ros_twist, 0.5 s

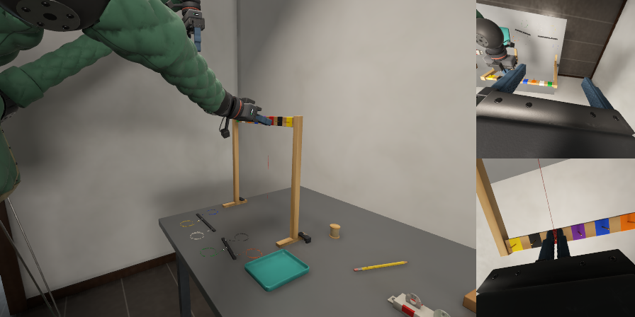R 952 -245 397, 93 8 -35, -9 100 0, 7. L 766 -31 650, 0 0 -100, 0 100 0, 110. Camera 490 -966 451, 43 88 -21, 90 -44 -1

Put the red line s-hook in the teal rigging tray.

right_twist: {linear: {x: -0.050, y: -0.008, z: 0.006}, angular: {x: -0.01, y: 0.09, z: 0.00}}
right_gripper: {position: 0.007}
left_twist: {linear: {x: 0.000, y: 0.000, z: 0.000}, angular: {x: 0.00, y: 0.00, z: 0.00}}
left_gripper: {position: 0.110}
